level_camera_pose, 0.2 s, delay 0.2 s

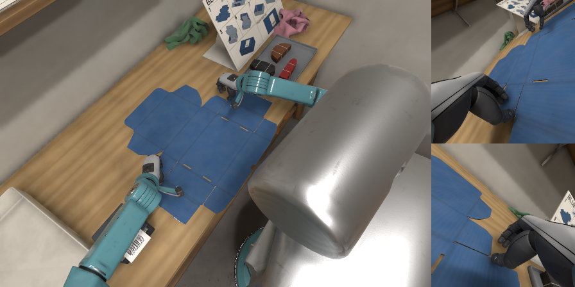R -22 757 655, -15 97 19, -61 -24 76, 26, tips 16 26 125, 21 67 125, 4 67 126. L -247 759 332, -5 98 20, 24 21 -95, 25, tips 16 -27 124, 21 -67 125, 4 -67 126. Base. Camera 1628, -7 87 49, 100 8 0
R495689414485597519439476576026t500500500i500500500m500500500 L438690333495598520524521405025t500500500i500500500m500500500 B500500500

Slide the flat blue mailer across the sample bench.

R495690414485597519439475576028t499498500 L438690333495598520524521405027t499502500 B434500498
